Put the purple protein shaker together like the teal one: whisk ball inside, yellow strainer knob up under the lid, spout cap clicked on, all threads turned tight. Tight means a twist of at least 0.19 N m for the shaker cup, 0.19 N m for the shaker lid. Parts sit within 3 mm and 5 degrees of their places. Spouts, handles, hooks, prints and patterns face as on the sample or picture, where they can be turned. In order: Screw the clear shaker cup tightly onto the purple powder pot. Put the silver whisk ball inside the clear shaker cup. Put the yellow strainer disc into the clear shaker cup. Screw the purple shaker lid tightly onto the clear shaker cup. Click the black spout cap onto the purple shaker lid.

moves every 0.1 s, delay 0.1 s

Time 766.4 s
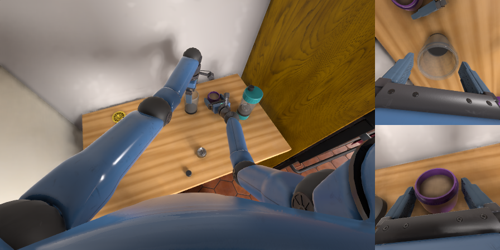C560 R539694405469537588594500533094e556646278 L505666386500600500477500403094e477599311

hold
hold
hold
L500500499500500500491
hold
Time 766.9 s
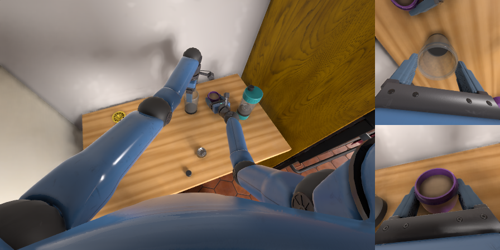C560 R539694405469537588594500533074e556646278 L505666386500600500477500403078e477599311

hold
hold
R500498500 L500498500
R500497499 L500496500
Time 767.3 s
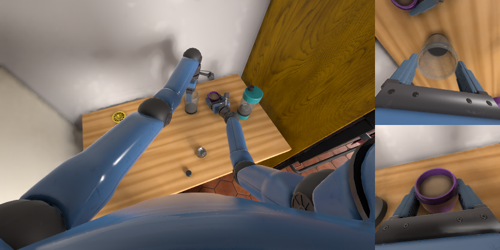C560 R539694405469537588594500533074e556646278 L505666385500600500477500403078e477600311

R497495497500498500500 L500490500500496500500
R494493493500495500500 L499484500500492500500
R489492487501492500500 L499477500500485500500
R484493483501489500500 L499471501501477500500
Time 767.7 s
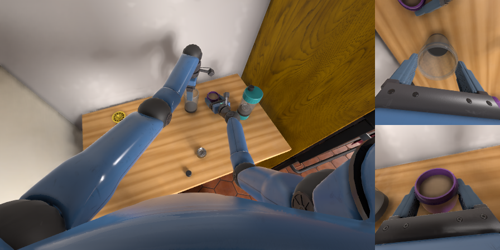C560 R536692401463537585592500540074e556647275 L505660385500600499490499400078e477600311

R480496478500485500500 L499467502501470500500
R477498474500482500500 L499469502500467500500
R475499471500481500500 L499478502500467500500
R474500471500481500500 L499489501500470500500
